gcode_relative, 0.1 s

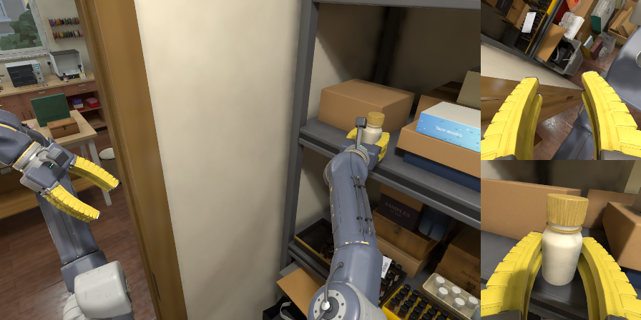R 852 28 1631, 94 35 0, 35 -94 0, 48. L 123 195 1614, 60 -31 -74, -72 -62 -32, 61. Camera 77 -423 2038, 48 71 -51, 83 -56 -1

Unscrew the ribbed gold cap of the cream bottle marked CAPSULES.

T1 G91 G1 X0.0 Y0.0 Z0.0 A0.0 B0.0 C0.0 S64.9
T2 G91 G1 X0.0 Y0.0 Z0.0 A0.0 B0.0 C0.0 S60.6
